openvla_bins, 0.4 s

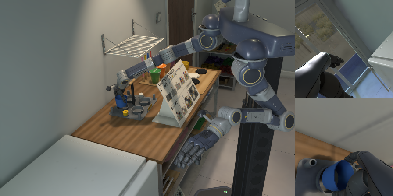R -172 5 1928, 22 79 57, -55 -38 74, 71, tips 15 5 125, 23 91 125, 6 91 126, -10 43 56, -22 42 51. L 149 235 1060, -35 92 15, 71 15 69, 96, tips 15 12 123, 21 -106 124, 4 -106 125, -13 -107 122, -28 -104 102. Base. Camera 1009, -5 -88 -48

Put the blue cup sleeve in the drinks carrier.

130 131 129 136 129 127 149 128 128 128 128 128 128 128 128 128 128 128 128 128 128 128 128 128 128 128 128 128 255 128 128 128 128 128 128 128 128 128 128 128 128 128 128 128 128 128 128
